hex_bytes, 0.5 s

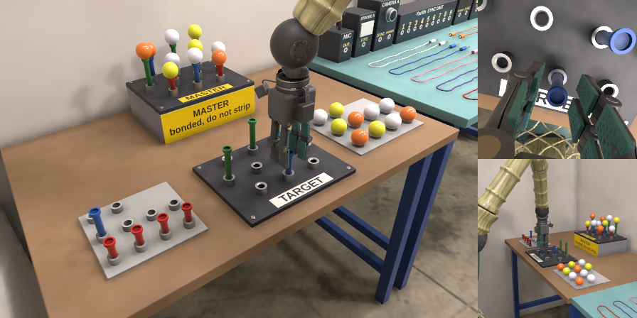R 90 437 663, -1 100 0, 83 1 56, 39. Camera 514, -2 56 83, 100 4 0

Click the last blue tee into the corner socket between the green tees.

84168F4E18008007FFA6F
